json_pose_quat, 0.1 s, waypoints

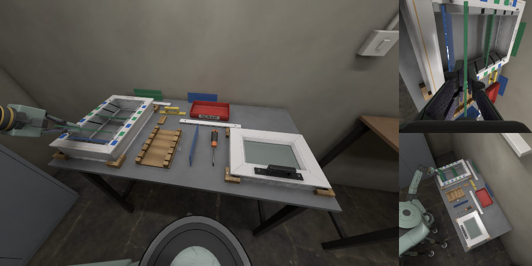R 637 438 159, 60 -25 -76, 74 -17 65, 4. Base. Head -4 44. Camera 238 -5 488, 72 -5 -70, -7 -100 0
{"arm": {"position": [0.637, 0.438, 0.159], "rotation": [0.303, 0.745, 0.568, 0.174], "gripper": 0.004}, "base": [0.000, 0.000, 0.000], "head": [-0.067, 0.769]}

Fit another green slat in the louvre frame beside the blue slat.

{"arm": {"position": [0.653, 0.442, 0.143], "rotation": [0.294, 0.742, 0.573, 0.187], "gripper": 0.000}, "base": [0.000, -0.001, -0.001], "head": [-0.060, 0.762]}
